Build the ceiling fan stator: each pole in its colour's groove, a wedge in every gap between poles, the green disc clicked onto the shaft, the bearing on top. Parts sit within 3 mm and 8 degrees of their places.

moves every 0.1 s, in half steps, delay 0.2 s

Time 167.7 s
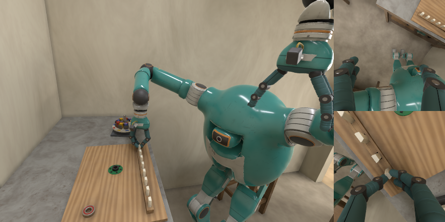C520 R476607422500600500404500528006t500489646i512508646m488516646e475530494 L571526336500600501440499580126t500575645i512426647m488426647e623505299

R496426511500502500500
R487426538500508500500t500500499
R479440569500512500500
R468468598500518500500
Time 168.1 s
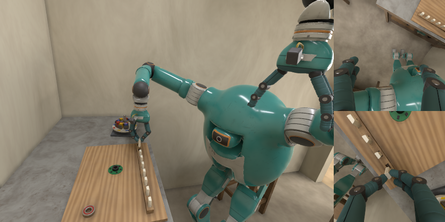C520 R475597423500600500404500529008t500488646i512508646m488516646e477528497 L571526336500600501440499580126t500575645i512426647m488426647e623505299

R462488615502522499500
R459498624502524499500
R459500624500524500500e580516574
R460502622500524500500e575518560
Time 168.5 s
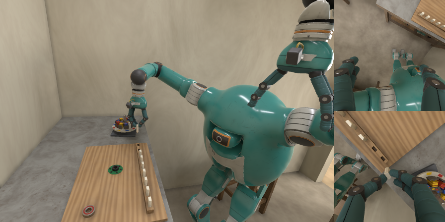C520 R469588442500600500409500541008t500487645i512508646m488516646e490528514 L571526336500600501440499580126t500575645i512426647m488426647e623505299

R463502613500522500500e565514545
R471502591503518500500e547508529
R481500559503512500500e528506516
R488498530
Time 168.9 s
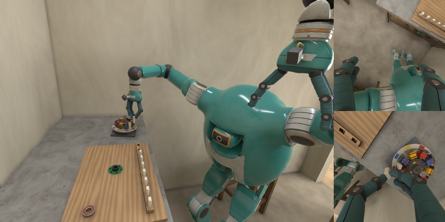C520 R461589469500600499418501557008t500487645i512508646m488516646e506531528 L571526336500600501440499580126t500575645i512426647m488426647e623504299

hold
hold
hold
R500500500501500502500
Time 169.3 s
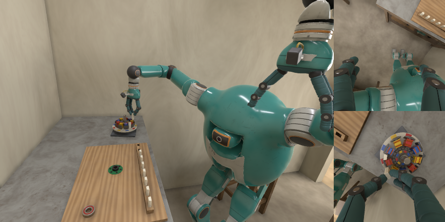C520 R458588477500600500421500561008t500487645i512508646m488516646e510532530 L571526336500600501440499580126t500575645i512426647m488426647e623505299

R500500503500500503500
R500502503500500503500
R500504503500500503500
R501510502
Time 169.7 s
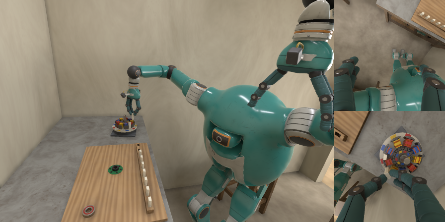C520 R458588478499600500421499561008t500487645i512508646m488516646e511532530 L571526336500600501440499580126t500575645i512426647m488426647e623505299

R501518502
R500526500
R500530500
R500530500500498500500
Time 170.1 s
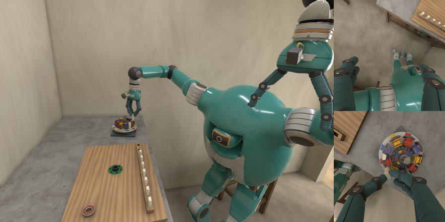C520 R458591478498600500421498561008t500487645i512508646m488516646e512532531 L571526336500600501440499580126t500575645i512426647m488426647e623505299

R500528500500496500500
R497520500500494500500
R497514500500492500500
hold
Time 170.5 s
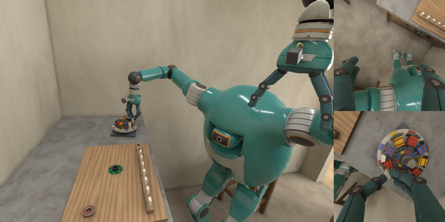C520 R458597478498600500420498560008t500487645i512508646m488516646e511532531 L571526336500600501440499580126t500575645i512426647m488426647e623505299

hold
hold
Ri500499500
Ri500499500
R500500500t500498500i500502500m500502500
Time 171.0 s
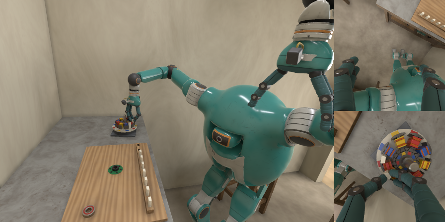C520 R458599478498600500418498557008t500487645i512508646m488516646e511532530 L571526336500600501440499580126t500575645i512426647m488426647e623505299

Rt500497500i500503500m500503500
Rt500495500i500505500m500505500
Ri500505500m500505500
Rt500497500m500505500
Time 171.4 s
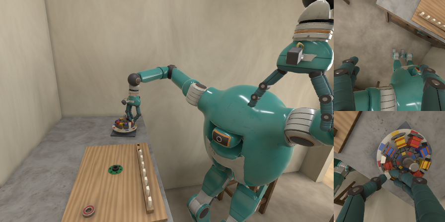C520 R458599478498600500418498557010t500486645i512509646m488517646e511532530 L571526336500600501440499580126t500575645i512426647m488426647e623505299

Ri500502500m500503500
R500492500m500501500
R500480500m500498500
R504472492500498500500t500499500i500504500m500497500
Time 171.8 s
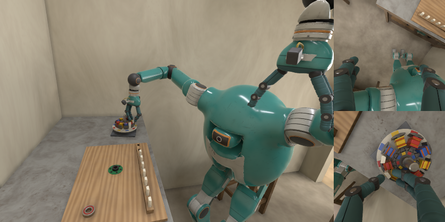C520 R458599478498600500418498557019t500482645i512514646m488522646e511532530 L571526336500600501440499580126t500575645i512426647m488426647e623505299

R508472481i500505500
R515480455500494500500t500499500
R524490419500488500500i500503501m500499501e454500475
R534498393502486499500
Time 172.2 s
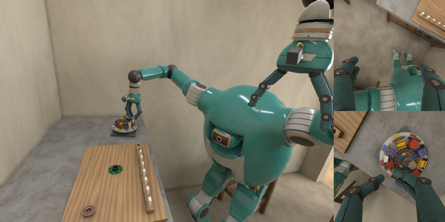C520 R459594476498600500417498556020t500481645i512516646m488520646e511531530 L571526336500600501440499580126t500575645i512426647m488426647e623505299

R538500382502484499500t500499500
R540500378500484497500
R541500376499484498500
R541502376499484498500
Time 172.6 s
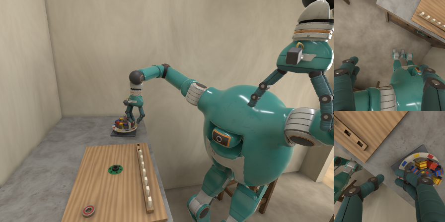C520 R465592455498600501412498548022t500480645i512519647m488519647e498530522 L571526336500600501440499580126t500575645i512426647m488426647e623505299

R540506378499484498500e426482395
R537514383499484498500
R531528398499486498500
R525534426499490498500
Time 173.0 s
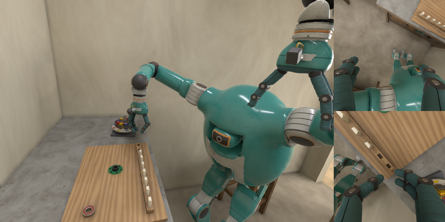C520 R473593431499600500407499538023t500480645i512520647m488519647e480527501 L571526336500600501440500580126t500575645i512426647m488426647e623504299

R514524460
R505512483498498501500
hold
hold
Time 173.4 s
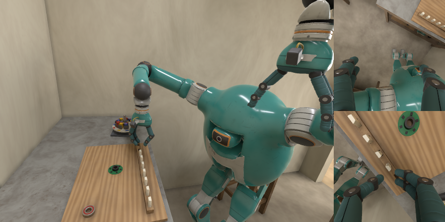C520 R479599411500600500404500529023t500480645i512520647m488519647e471527484 L571526336500600501440499580126t500575645i512426647m488426647e623504299

hold
hold
R500506503t500503501i500497500m500497500
R498514501t500502499i500497499m500497499
R498526501499498498500t500502500i500497500m500497500
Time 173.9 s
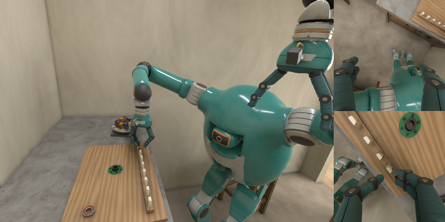C520 R479599411500600500404500529023t500480645i512519647m488519647e471527483 L571526336500600501440499580126t500575645i512426647m488426647e623504299

R500536500t500503499i500497499m500497499
R501532502t500507498i500495498m500495498
R500520500t500501500i500499500m500499500
Rt500499501i500501501m500501501
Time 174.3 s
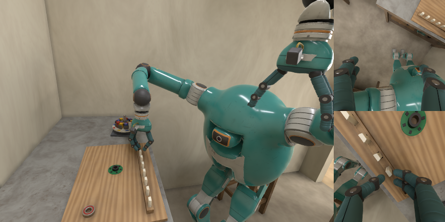C520 R479605411500600500404500528016t500483645i512516646m488516646e471529483 L571526336500600501440499580126t500575645i512426647m488426647e623504299

hold
R500500500
Rm500501500
Rt500505500i500495500
hold
Rt500505500
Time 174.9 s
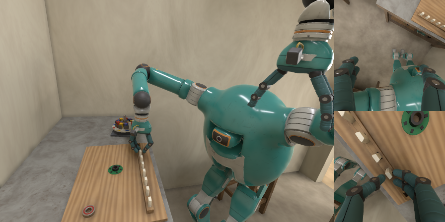C520 R479607411500600500404500528015t500483645i512516647m488516647e470530483 L571526336500600501440499580126t500575645i512426647m488426647e623504299

Ri500494499
Ri500494499
Rt500501500
Rt500502500i500493498
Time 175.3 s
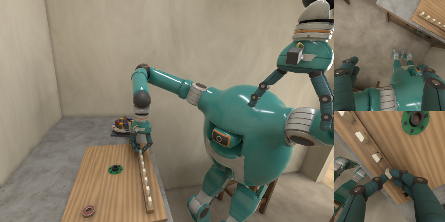C520 R479607411500600500404500528008t500488646i512510647m488516647e470530483 L571526336500600501440499580126t500575645i512426647m488426647e623504299

Rt500503500i500492497
Rt500504499
Rt500506498i500493497
Rt500506497
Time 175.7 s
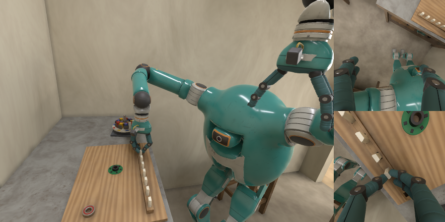C520 R479607411500600500404500528007t500488646i512507646m488516647e470530483 L571526336500600501440499580126t500575645i512426647m488426647e623504299

Rt500507496
hold
R500498500t500500499i500499499
R500490500t500499500
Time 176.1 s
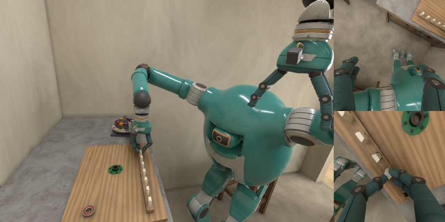C520 R479607411500600499404500528005t500489645i512508646m488516647e470530483 L571526336500600501440499580126t500575645i512426647m488426647e623504299

R500478500
R498450504t500501500
R496422511500498500500
R487416538500494500500
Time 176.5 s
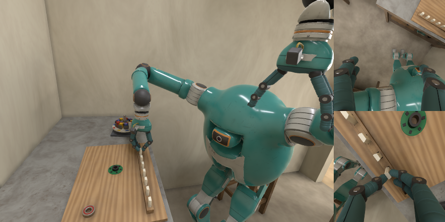C520 R479603411500600500404500528007t500488645i512508646m488516647e470529483 L571526336500600501440499580126t500575645i512426647m488426647e623504299

R477424570502492499500
R468454598502488499500
R464480614500486500500
R462494621500484500500
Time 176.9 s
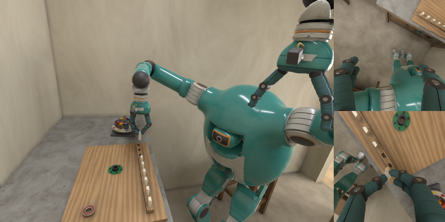C520 R475587422500600500403500524007t500488646i512508646m488516647e476525494 L571526336500600501440499580126t500575645i512426647m488426647e623504299

R462498621500484500500
R459500624501484502500e578520581
R459502624501484502500e575524568
R460502622502484499500e571520556
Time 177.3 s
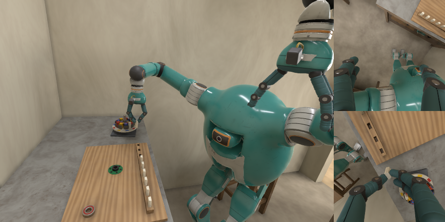C520 R467585449500600499401500513007t500488646i512508646m488516647e492528516 L571526336500600501440499580126t500575645i512426647m488426647e623504299

R462502621503484500500e564516544
R466508607501486502500e552516533
R471514591501488502500
R481514556501492502500
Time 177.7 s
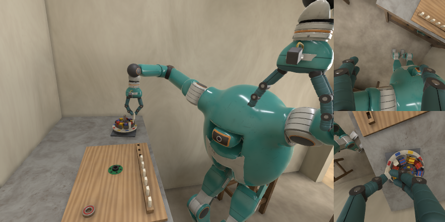C520 R459586475500600500400500501007t500488646i512508646m488516647e507532529 L571526336500600501440499580126t500575645i512426647m488426647e623504299

R492510525
R496504508502498499500
hold
hold
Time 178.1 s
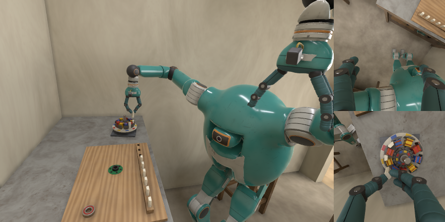C520 R455588486500600500400500496007t500488646i512508646m488516647e513534532 L571526336500600501440499580126t500575645i512426647m488426647e623504299

R499500498501500502500
hold
hold
hold
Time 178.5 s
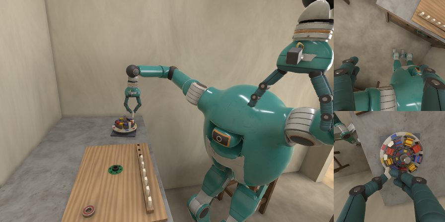C520 R455588486500600501400500496007t500488646i512508646m488516647e513534532 L571526336500600501440499580126t500575645i512426647m488426647e623504299

R499502498500500497500
R497502500
R498506501
R498514501
R500522500
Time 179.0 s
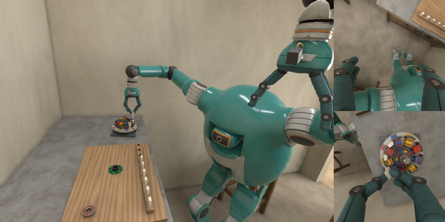C520 R455589486501600501400502496007t500488646i512508646m488516647e512534531 L571526336500600501440499580126t500575645i512426647m488426647e623504299

R500528500
R500530500
R500530500500498500500
R500524500500496500500
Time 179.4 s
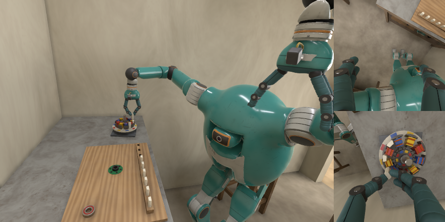C520 R455592486502600501400502496007t500488646i512508646m488516647e512533531 L571526336500600501440499580126t500575645i512426647m488426647e623504299

R499518498500492500500
R500510500500492500500
R500504500
R500502500
